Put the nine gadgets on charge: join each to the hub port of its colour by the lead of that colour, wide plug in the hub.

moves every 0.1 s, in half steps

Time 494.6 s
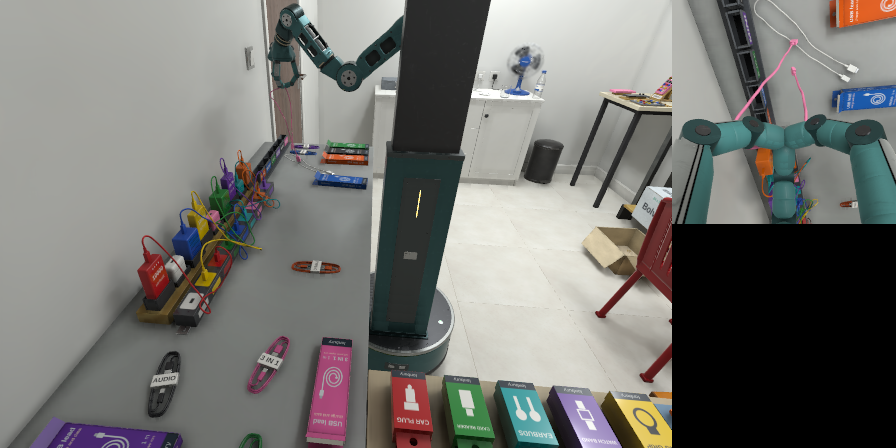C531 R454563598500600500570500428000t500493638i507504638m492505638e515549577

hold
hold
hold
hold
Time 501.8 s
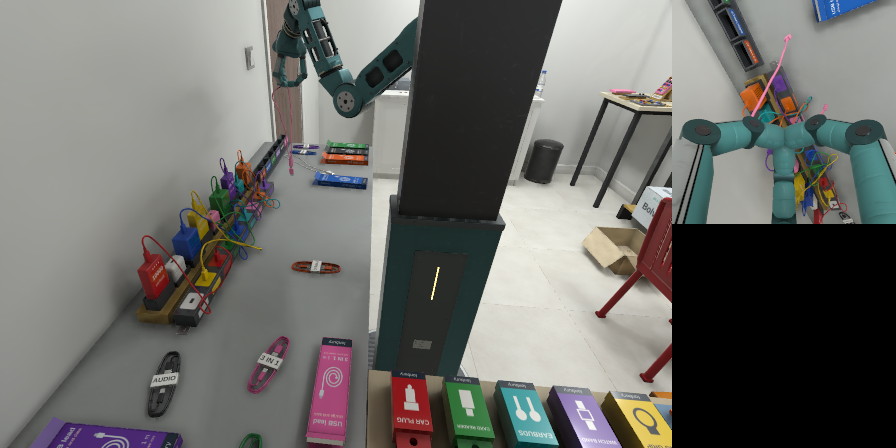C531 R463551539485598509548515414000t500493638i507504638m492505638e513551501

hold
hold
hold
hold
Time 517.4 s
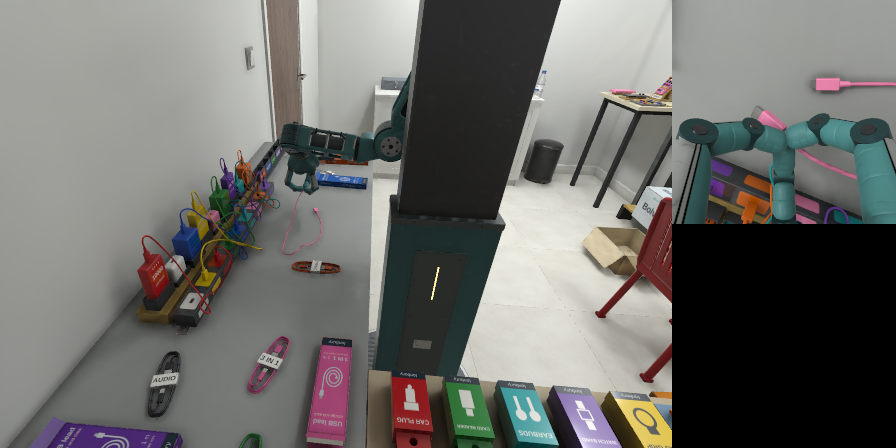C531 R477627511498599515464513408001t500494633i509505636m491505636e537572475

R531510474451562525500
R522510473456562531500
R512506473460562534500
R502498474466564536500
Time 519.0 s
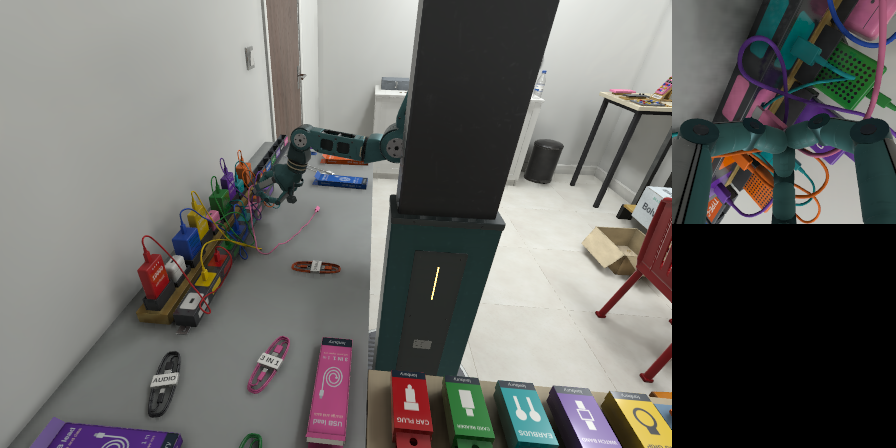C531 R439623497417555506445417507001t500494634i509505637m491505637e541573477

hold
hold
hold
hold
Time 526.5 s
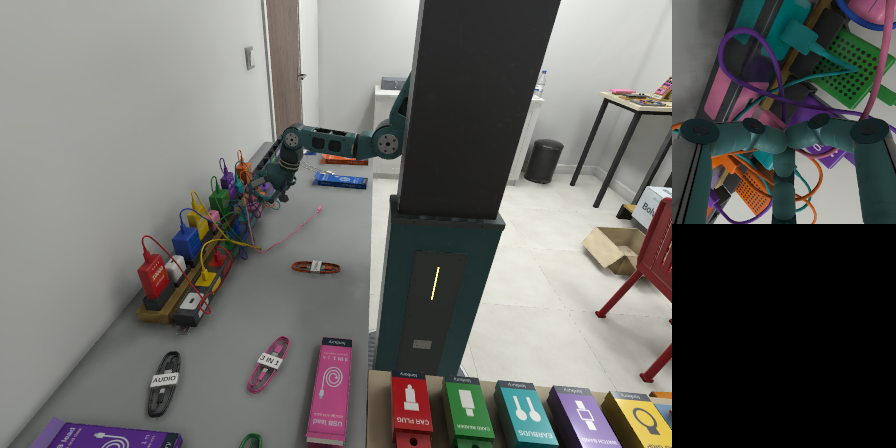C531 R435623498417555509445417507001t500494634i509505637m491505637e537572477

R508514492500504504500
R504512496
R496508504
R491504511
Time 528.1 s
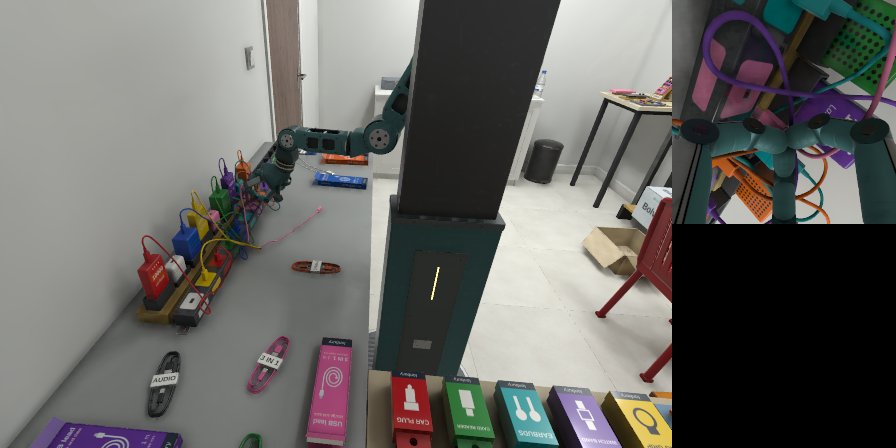C531 R431624504416554511447416508001t500494634i509505637m491505637e533570480

R519486475
R519492477
R515498481
R509502487
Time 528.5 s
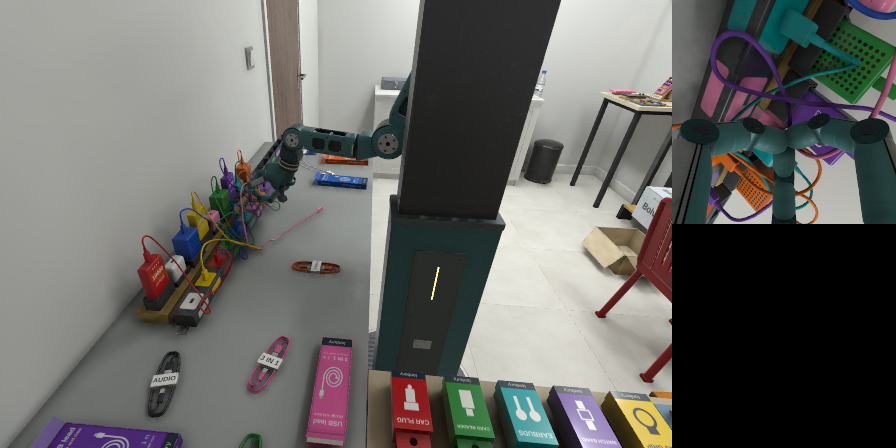C531 R435622499416554511447416508001t500494634i509505637m491505637e537572477

R504502494
hold
hold
R502506498502498500500
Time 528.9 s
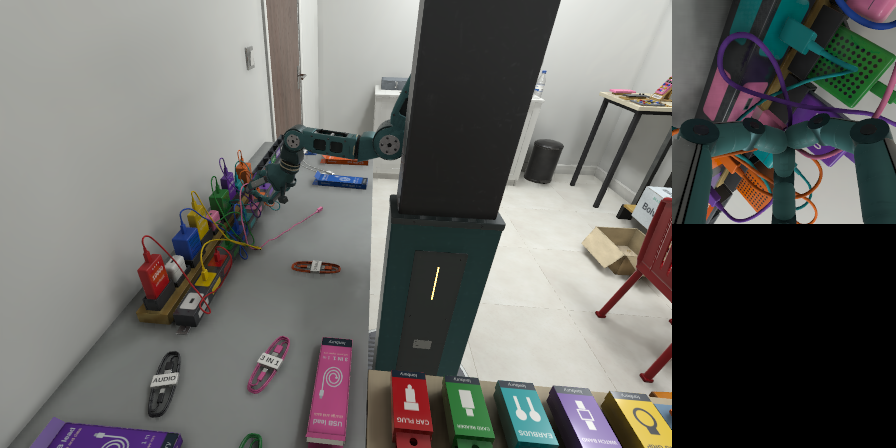C531 R435623498416554511447416508001t500494634i509505637m491505637e538572477

R502512498
R500514498502498500500
R498510502
R493504510
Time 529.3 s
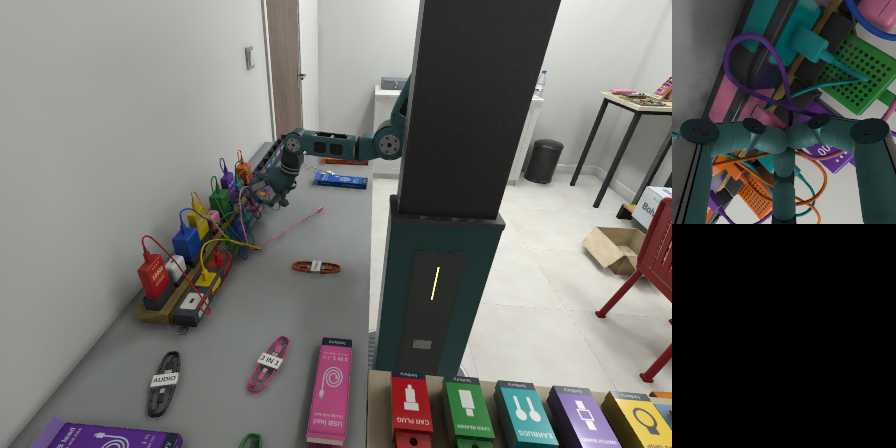C531 R435625498416554510447416506001t500494634i509505637m491505637e538572477

R489502519
R481500525
R480500529
R478500531
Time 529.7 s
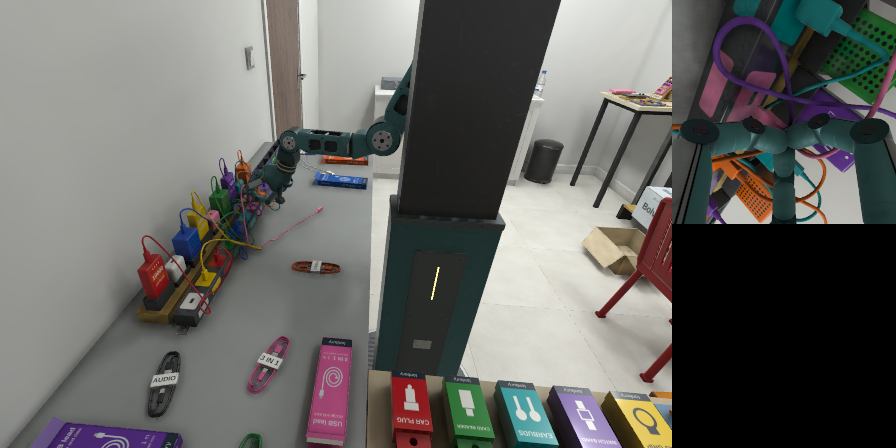C531 R431625504416553510447416506001t500494634i509505637m491505637e534570479

R482500531
R487502523
R491500515
R498498504
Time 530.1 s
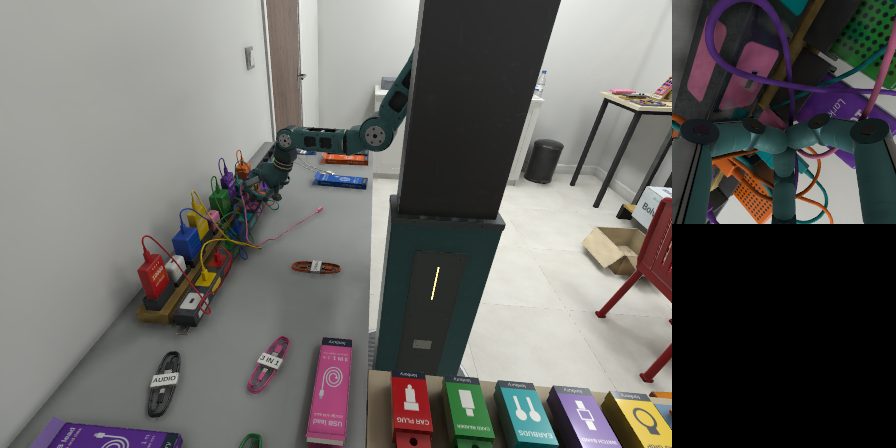C531 R429625508416554510447416506001t500494634i509505637m491505637e530568482

R504492494
R515486477
R520482467
R526488462
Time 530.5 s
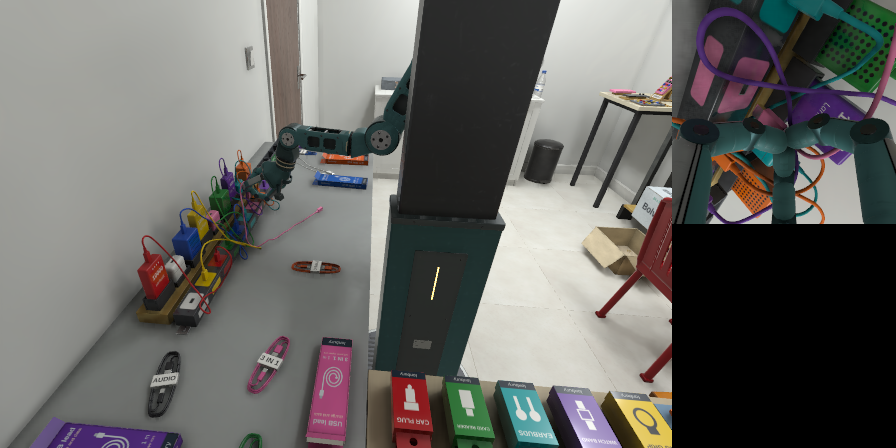C531 R432623503416554511447416506001t500494634i509505637m491505637e533570480

R524494467
R519500475
R511502483
hold
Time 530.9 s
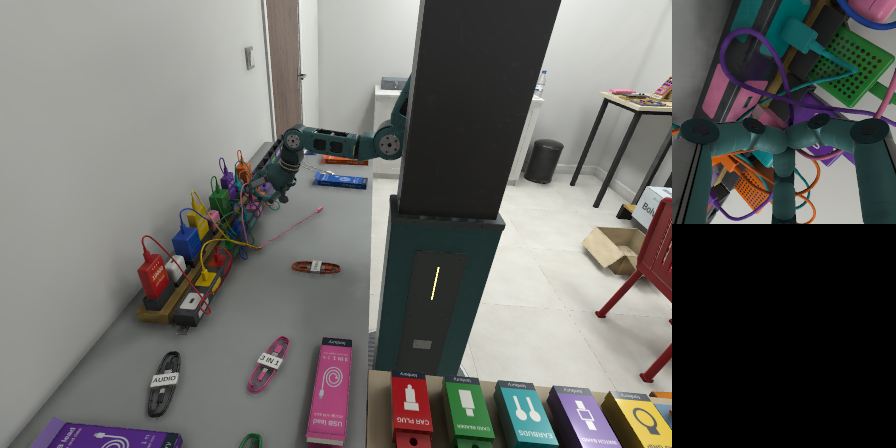C531 R435622498416554511447416506001t500494634i509505637m491505637e538572477

hold
hold
hold
R500506500504500500500
R498510500508500500500
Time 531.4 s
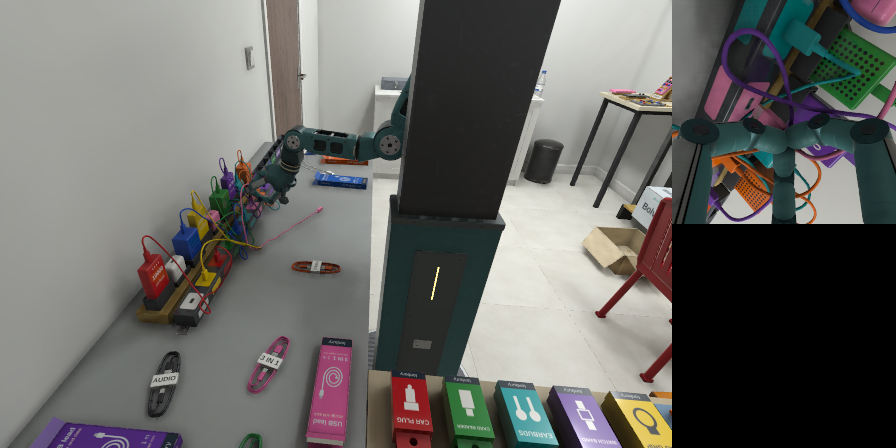C531 R435623498416553511447416505001t500494634i509505637m491505637e538572477

R498512502
R498510502
R496508504
R496506502
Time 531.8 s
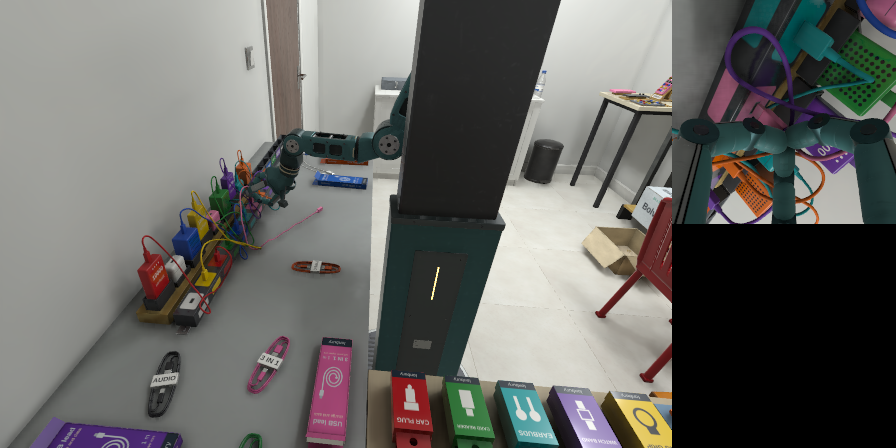C531 R434625499416553512447416503001t500494634i509505637m491505637e537572477

R498504502
R498504502
R498506502
R500508500
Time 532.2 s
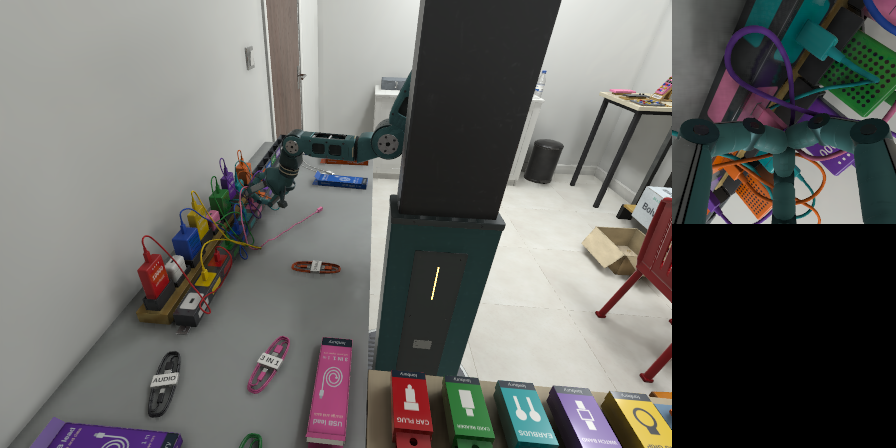C531 R434626499416553512447415503001t500494633i509505637m491505637e537571477

R500510500
R500512500
hold
R502510500
hold
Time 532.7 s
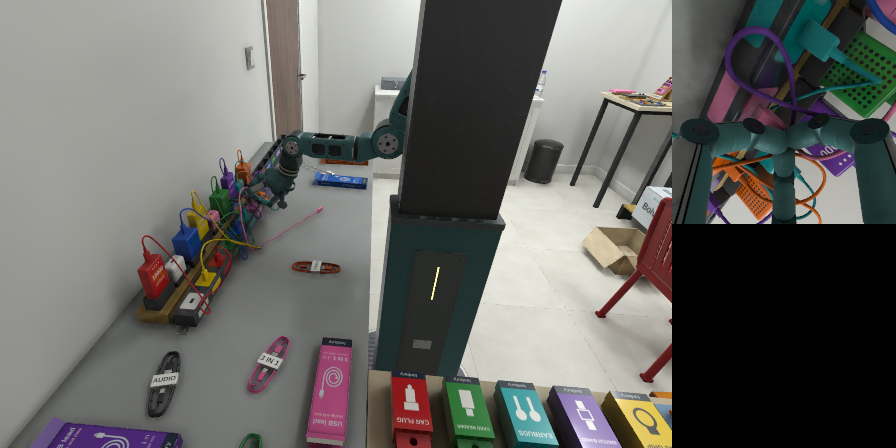C531 R434626499416553513447415503001t500494633i509505637m491505637e536571477

hold
R504514498t500513490i477487478m523487478
R504518498t500518484i472484467m528484467
R504520498i472484466m528484466
R504522500t500519483i471483466m529483466
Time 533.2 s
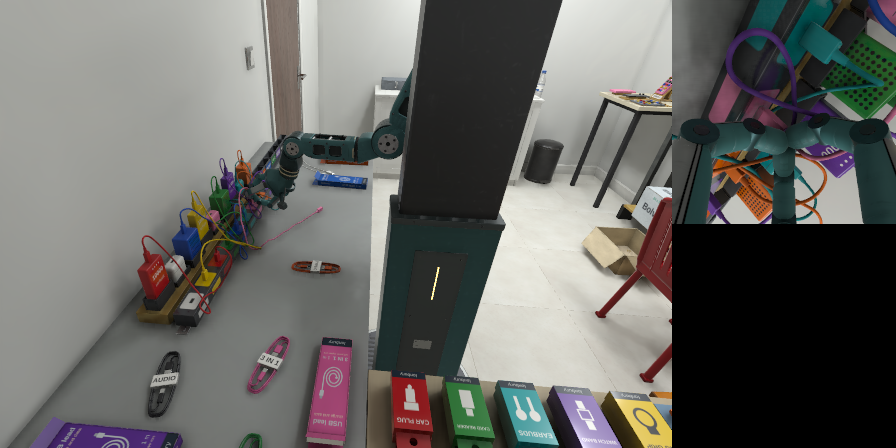C531 R434627499416552513448415503000t500495633i509505637m491505637e536571477

R504524500500500496500
R506528500
R506530498
R506532498
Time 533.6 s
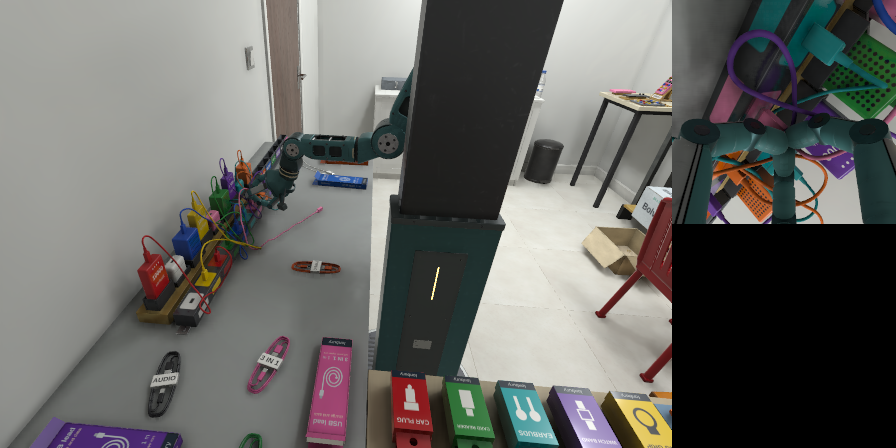C531 R434628499416552513447415503000t500495633i509505637m491505637e536571477

R504528500
R504530500
R504532500
hold
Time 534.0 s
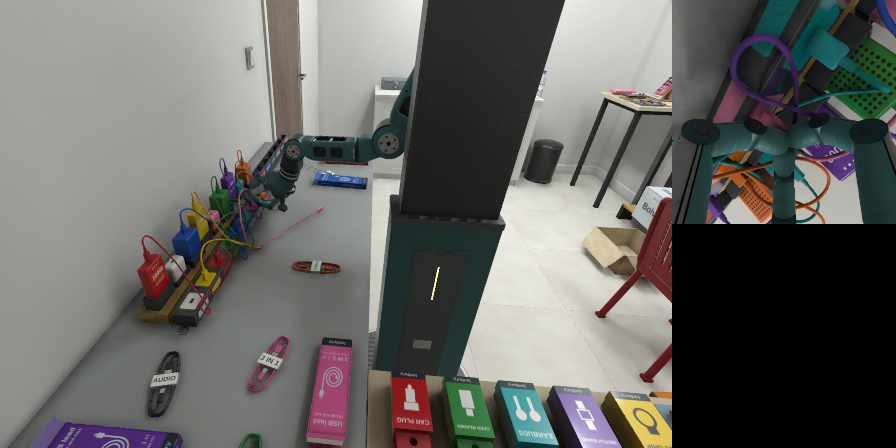C531 R434628499415552513448414503000t500495633i509505637m491505637e536571477

hold
R504520500
R504510500t500518484
R502506500t500512490i477487476m523487476
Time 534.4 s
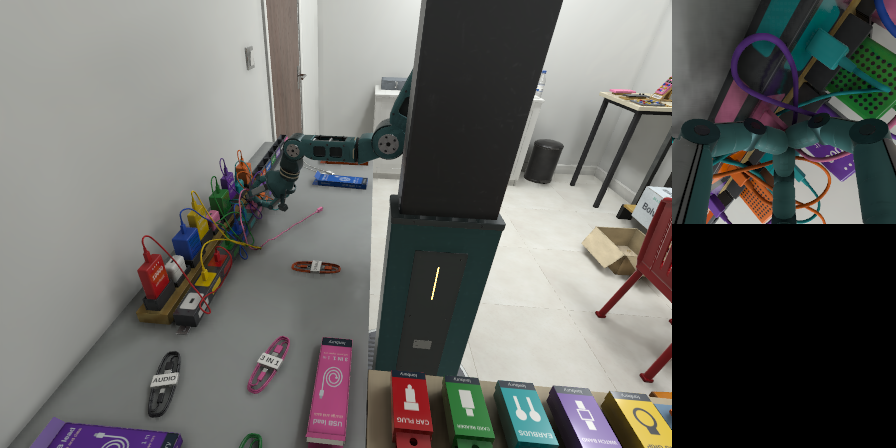C531 R434628499416553513447415503000t500495633i509505637m491505637e536571477

R502502500t500500498i492495491m508495491
R502500500t500490503i504502499m496502499
Rt500489503i506503499m494503499
R504498500i506504500m494504500
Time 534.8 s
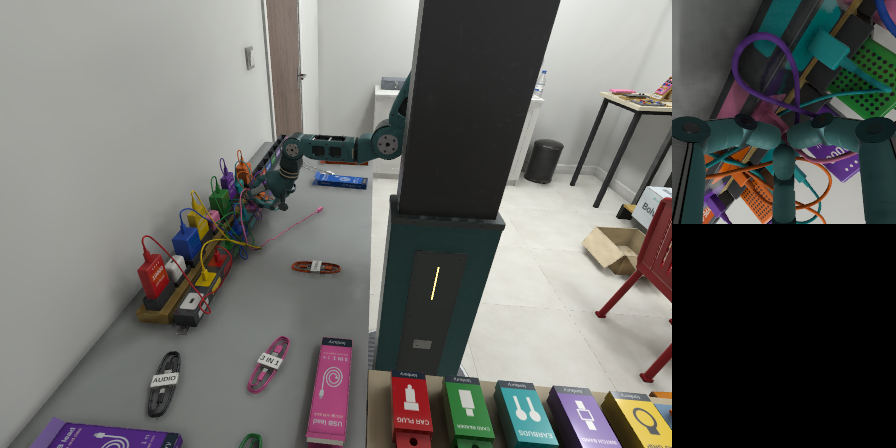C531 R435628499417554513446416503011t500486636i512507635m488507635e537571477

R508496500
R512494497i501501501m499501501
R516490497t500499500i501501501m499501501
R526484497t500499500
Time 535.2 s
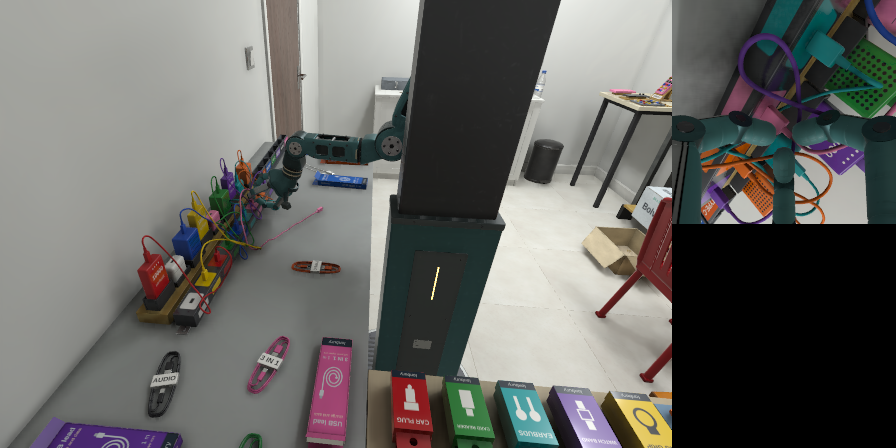C531 R437626499417554513446416503017t500483636i515508636m485508636e539572476

R534478496t500498500m499501500
R542474494
R544472493
R530480494
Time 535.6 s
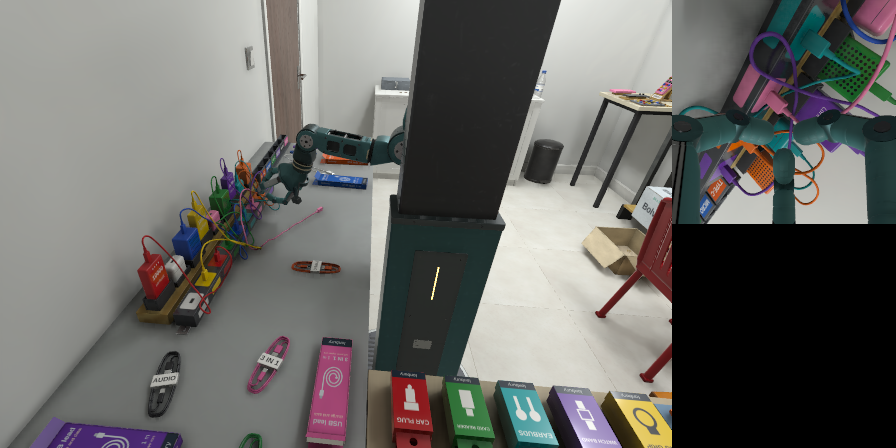C531 R446621497417554513446416503019t500482636i515509637m484509636e547575474

R512492497
R500500500
hold
hold
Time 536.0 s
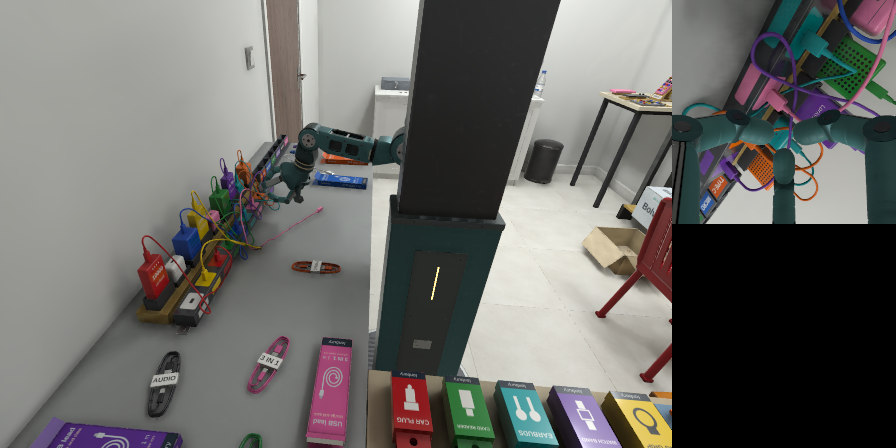C531 R446621497417554513446416503019t500482636i515509637m484509636e549575474

hold
R526492497
R556484493
R585474485502494498500
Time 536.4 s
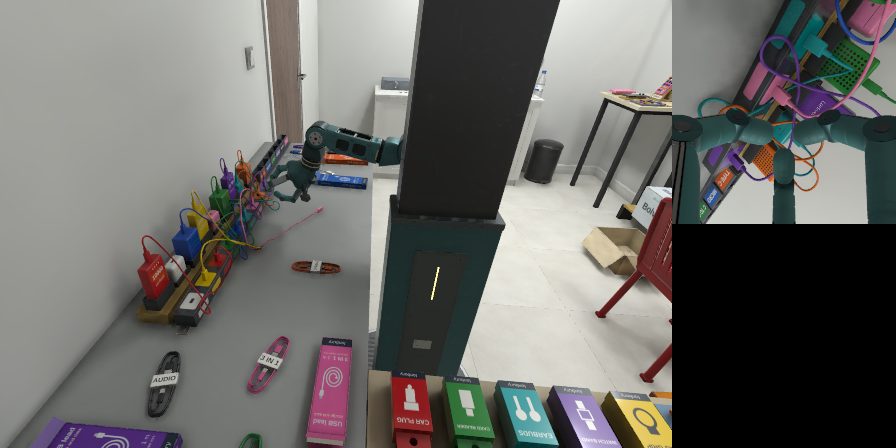C531 R453619496417554512446416503019t500482636i515509637m484509636e554576473

R599466476508484496500t500498500i503502500m498501500
R596464464516466491500t500497500i504502500m497502500
R578466455523450487500t500498500i502501500m498501500
R549472451529438484500t500494500i505503500m494503500
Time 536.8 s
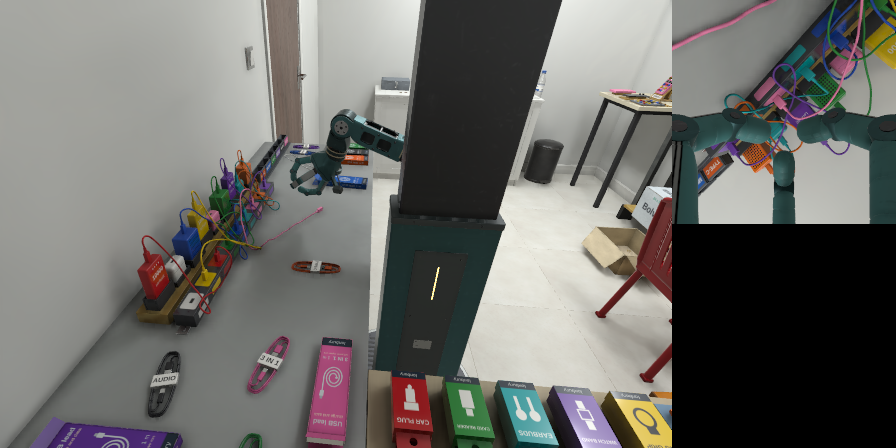C531 R470612490419558500443420483025t500479636i518510637m482510636e569577469

R527480448529432484500t500498500i502501500m498501500
R509486451529428484500t500493500i506504500m494504500
R499488452527428484500t500499500i502501500m499501500
R493490454527428484500t500494500i506503500m494503500
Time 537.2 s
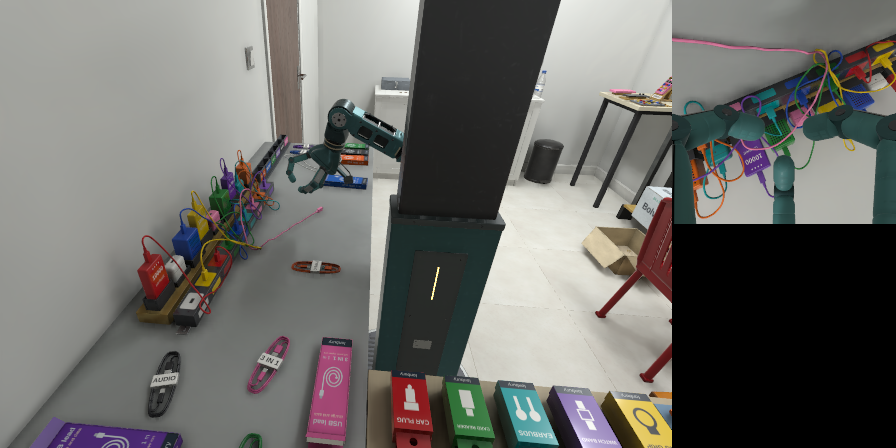C531 R474609477434571473457436437035t500474637i522513637m478513637e567577470

R491492454527428484500t500499500i501501500m499501500
R489494457527428484500t500494501i506503501m494503501
R487496457525428485500t500499500i501501500m499501500
R484498459525428485500t500495502i506503503m494503503
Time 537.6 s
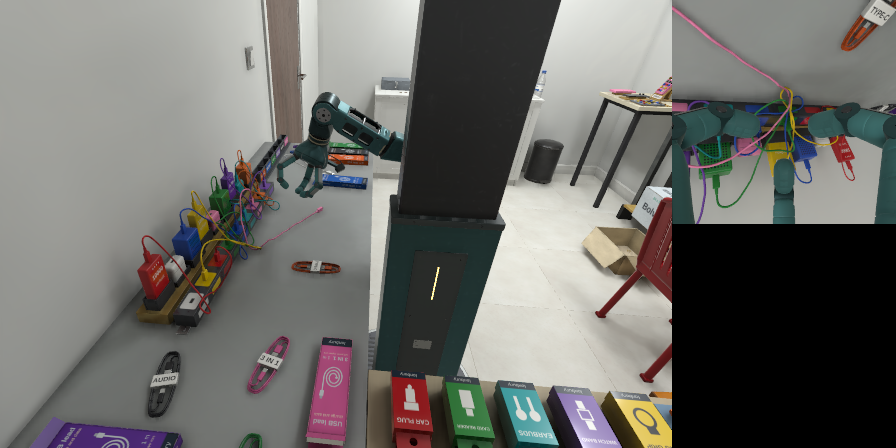C531 R472608468460583461490454412044t500470637i526515637m474515637e556576471

R482500461525430485500i503502501m497502501
R480504461527430482500t500493507i508504509m492504509
R478508461527430480500t500490512i508505512m492505512
R474520463527430478500i507504510
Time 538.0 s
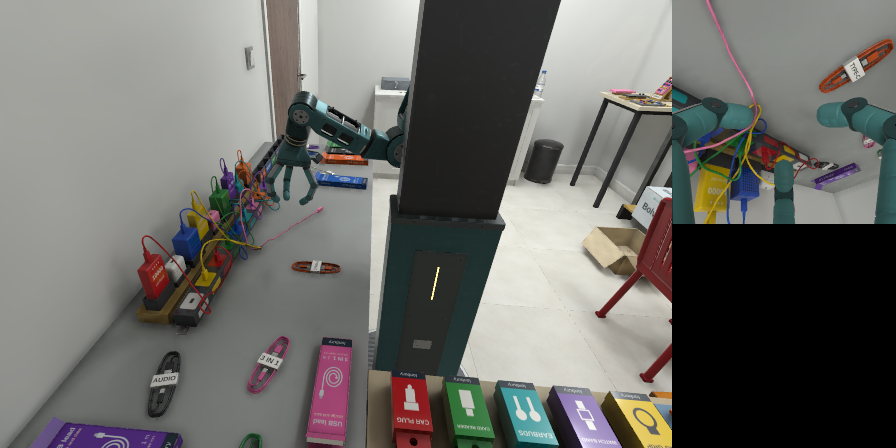C531 R469609460491593465531469410064t500461647i535520648m465520647e543574469

R468534466525432479500m497502505
R460562472521442481500
R457582482517456485500
R464580494512476491500
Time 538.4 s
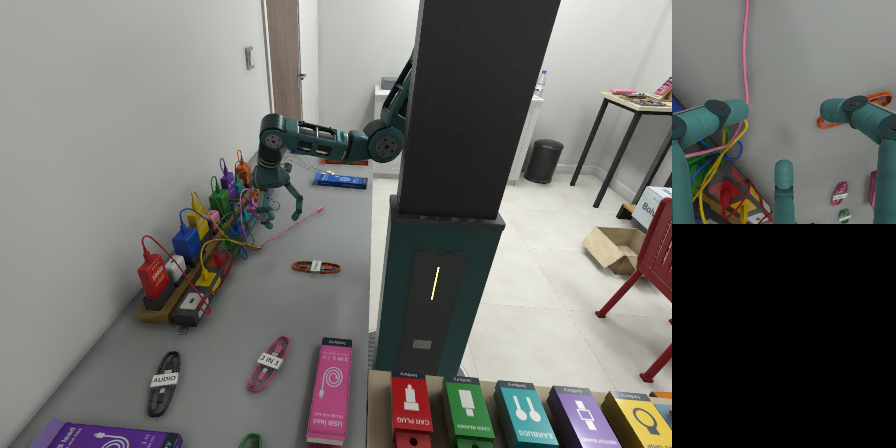C531 R461623456515597480559475424069t500458650i537521650m463521650e530569464

R474564501
R486536503
R496514502
hold
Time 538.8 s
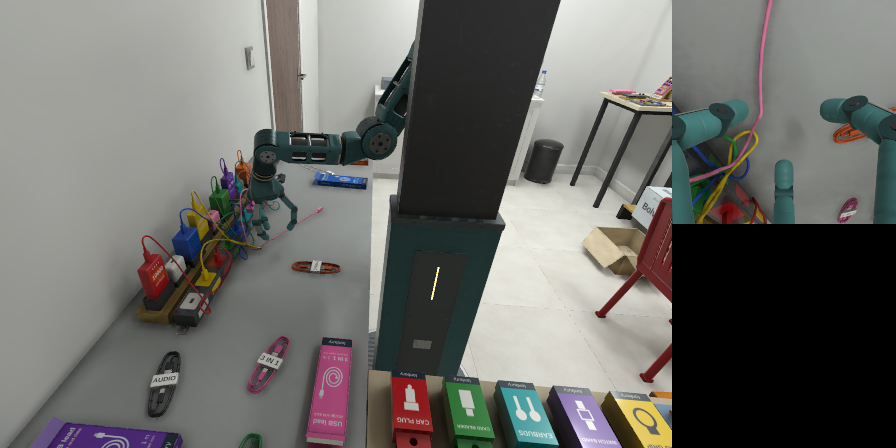C531 R459629456516597481560476424069t500458650i537521650m463521650e526566463

hold
R500516500498502502500
R502532502
R502536504
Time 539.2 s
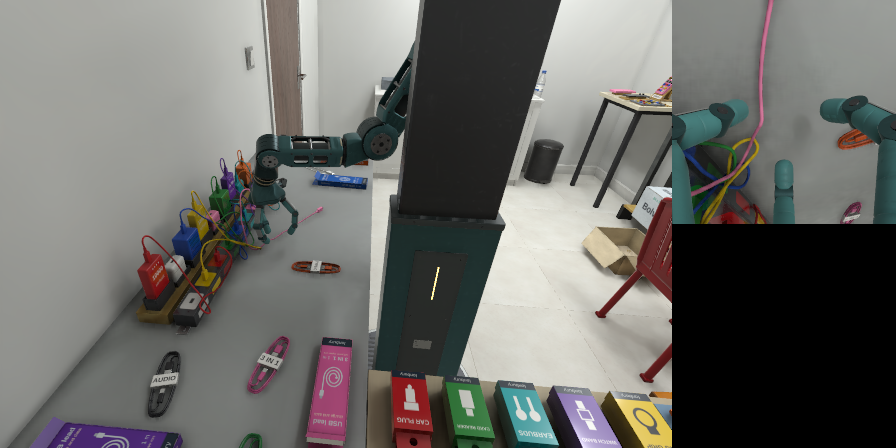C531 R459634456515597480560476424069t500458650i537521650m463521650e526567464

R500528502
R500518500
R504510498
R518504495
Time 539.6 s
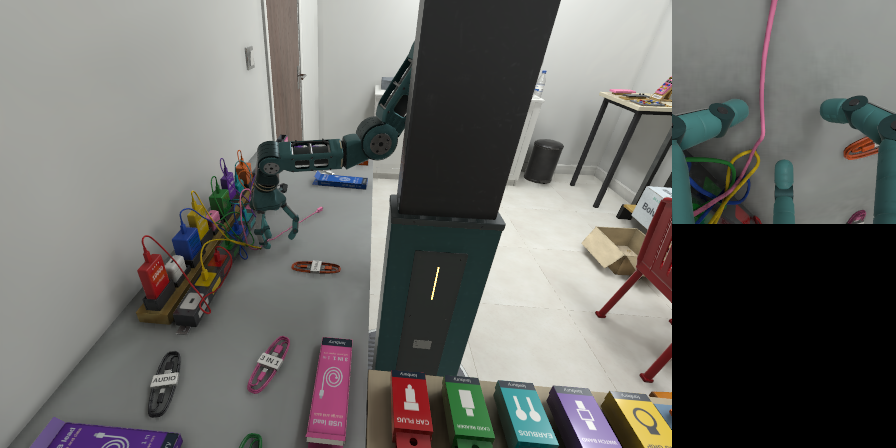C531 R459637456514597480560476424069t500458650i537521650m463521650e526567464

R532502492
R541502490
R543500489
R545500489
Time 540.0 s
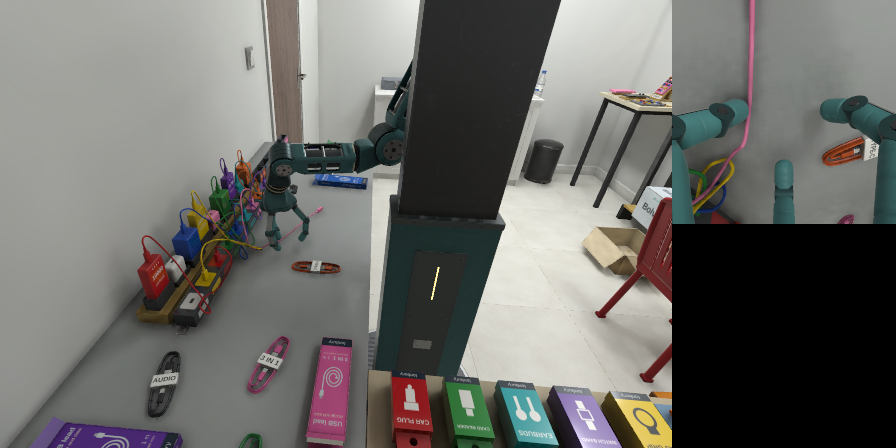C531 R466637454514597481560476423069t500458650i537521650m463521650e533570464

R541500490
R541502490
R539502490
R539500490
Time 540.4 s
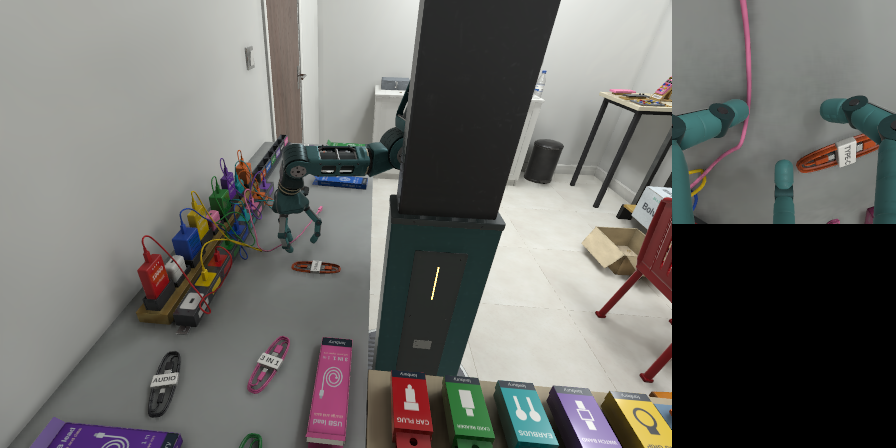C531 R476637452514597481560476423068t500458650i537521650m463521650e542573464

R540500492
R540500492
R540502492
R537502490
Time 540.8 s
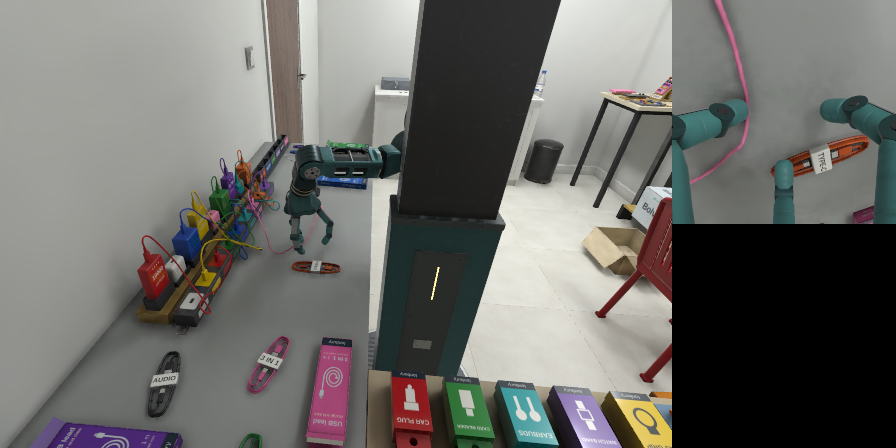C531 R484637450514597481560476423068t500458650i537521650m463521650e549575465

R536500492
R520494495
R502482500t500502496i497498496m503499496
R491458513t500505493i495497493m504497493
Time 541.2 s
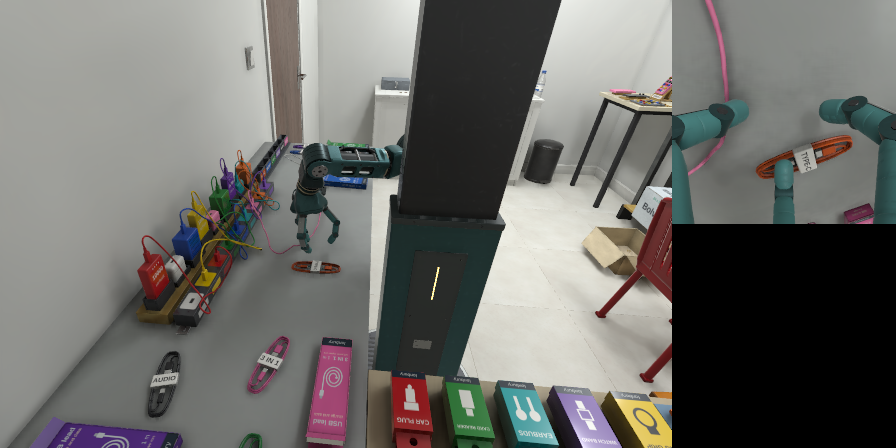C531 R487635450514597481560476423065t500459648i535520648m465520648e553576466

R491440523
R495454518t500509497i489494496m511494496
Rt500500499i500500499m500500499
Rt500504501i493496498m507496498
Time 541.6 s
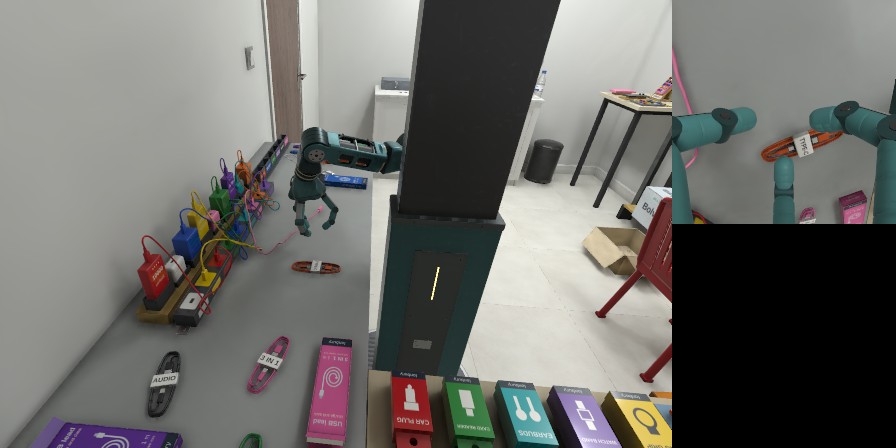C531 R486627453514597480560476424051t500465643i529517643m471517643e552576466

Rt500510497i486492492m514492492
R500500500t500499500i502501500m499501500
Rt500495500i508504502m493504502
hold
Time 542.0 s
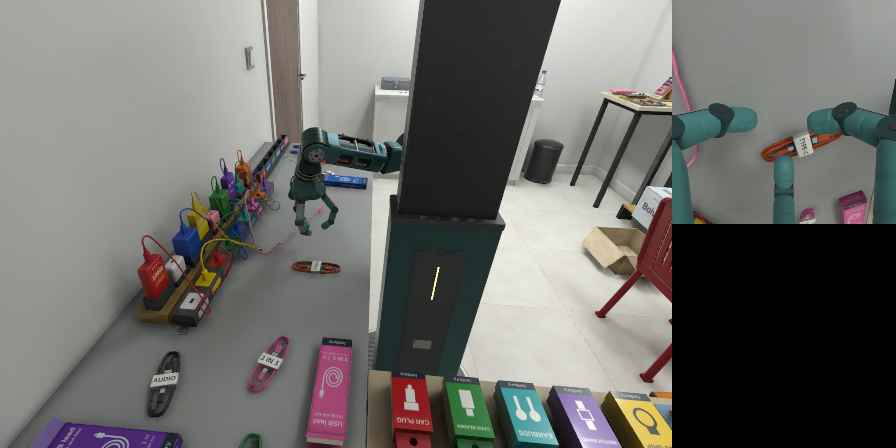C531 R486627453514597480560476424050t500465643i528516642m472516642e552576466

Rt500496500
hold
hold
hold
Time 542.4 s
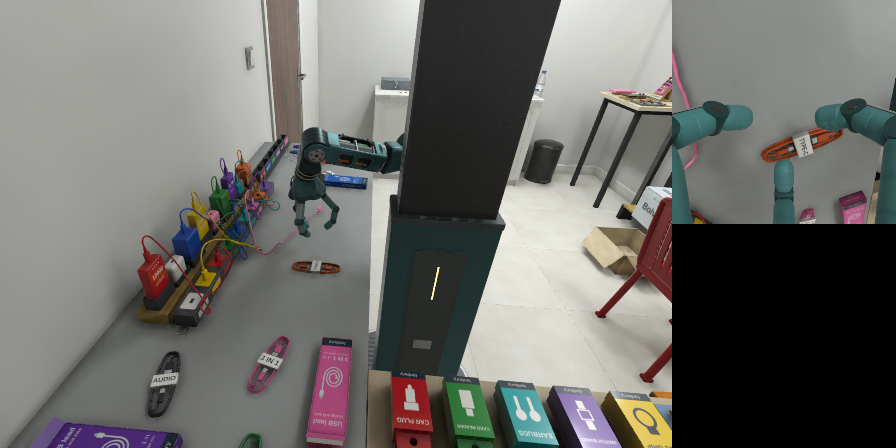C531 R486627453514597480560476424057t500463643i532519643m468518643e552576466

hold
hold
hold
hold
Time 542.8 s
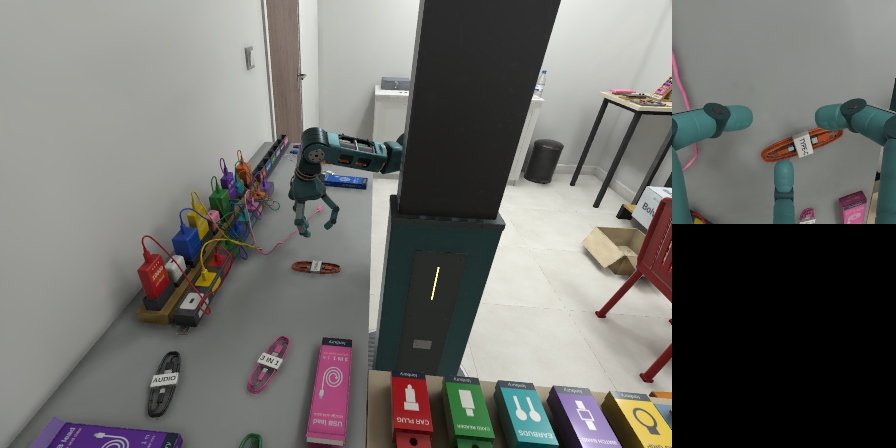C531 R486627453514597480560476424057t500463643i532519643m468518643e552576466

hold
hold
hold
hold
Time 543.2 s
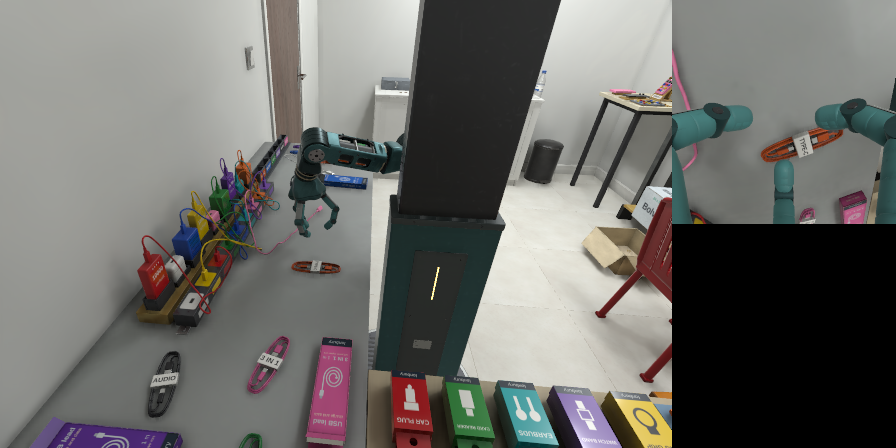C531 R486627453514597480560476424057t500463643i532519643m468518643e552576466

hold
hold
hold
hold
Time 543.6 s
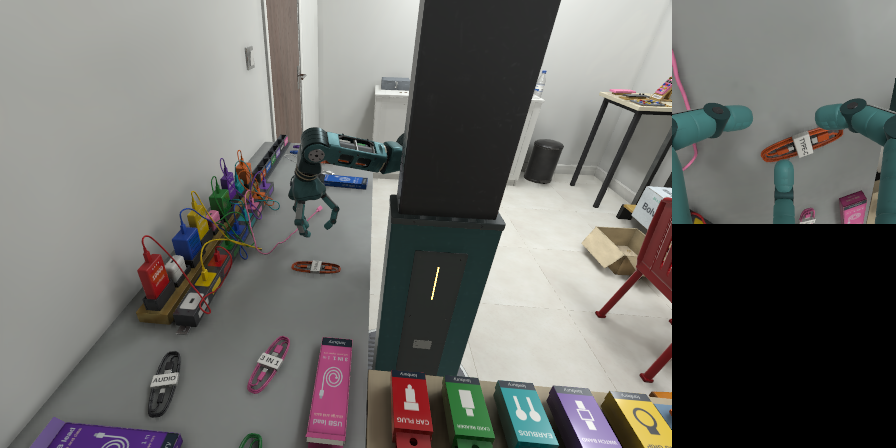C531 R486627453514597480560476424057t500463643i532519643m468518643e552576466

hold
hold
hold
hold
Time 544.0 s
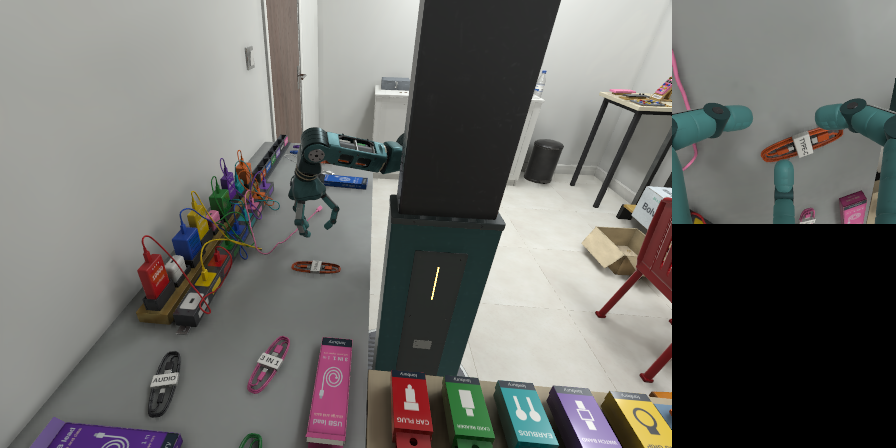C531 R486627453514597480560476424057t500463643i532519643m468518643e552576466

hold
hold
hold
hold
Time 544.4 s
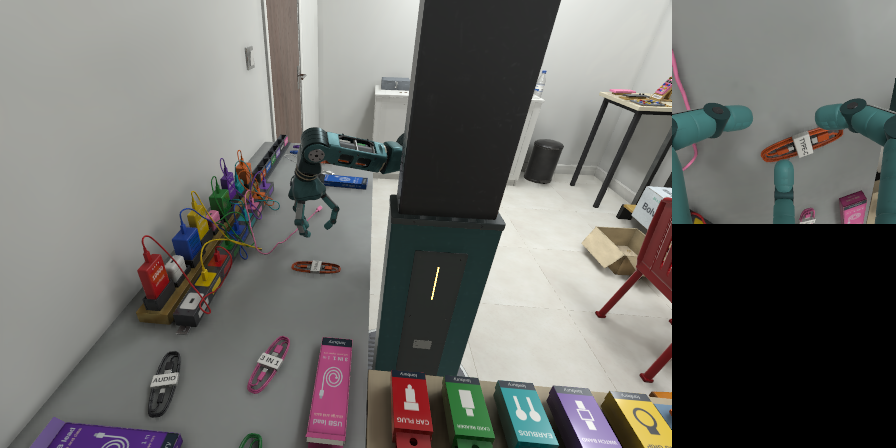C531 R486627453514597480560476424057t500463643i532519643m468518643e552576466

hold
hold
hold
hold
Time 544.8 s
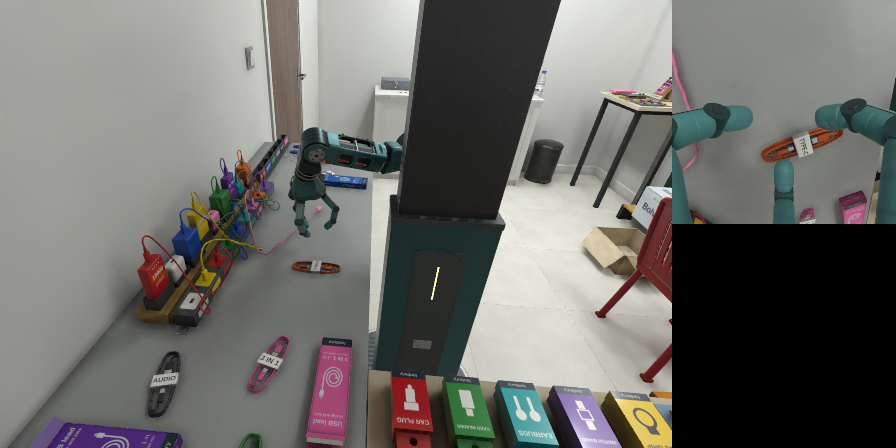C531 R486627453514597480560476424057t500463643i532519643m468518643e552576466

hold
hold
hold
hold
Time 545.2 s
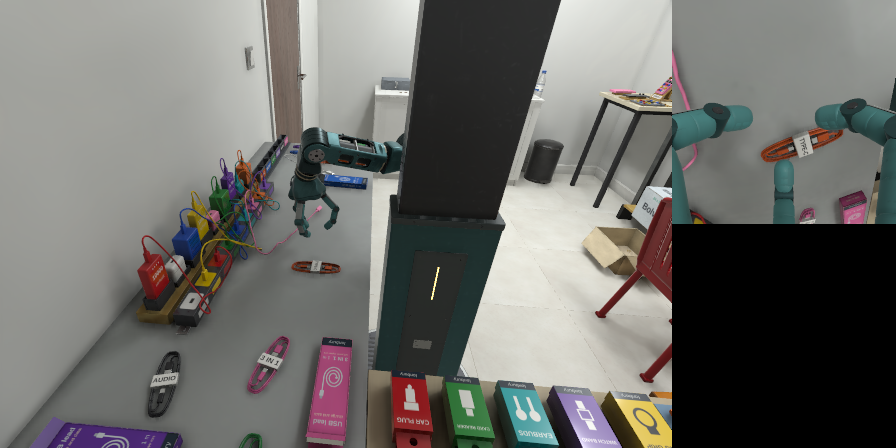C531 R486627453514597480560476424057t500463643i532519643m468518643e552576466

hold
hold
hold
hold
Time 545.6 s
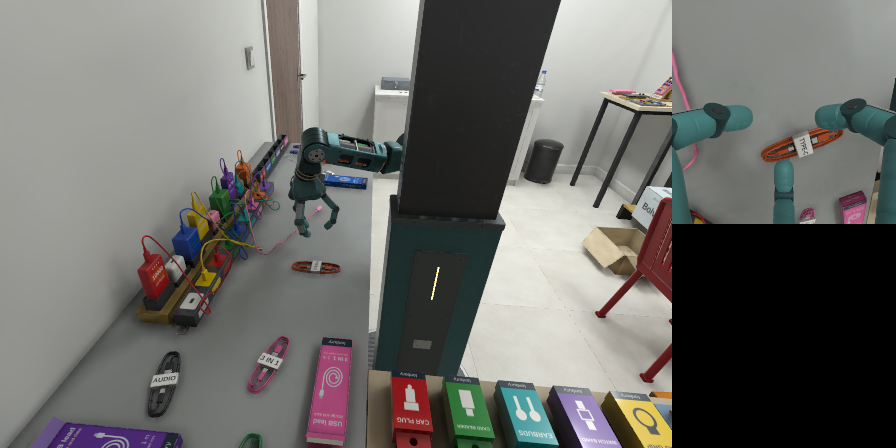C531 R486627453514597480560476424057t500463643i532519643m468518643e552576466

hold
hold
hold
hold
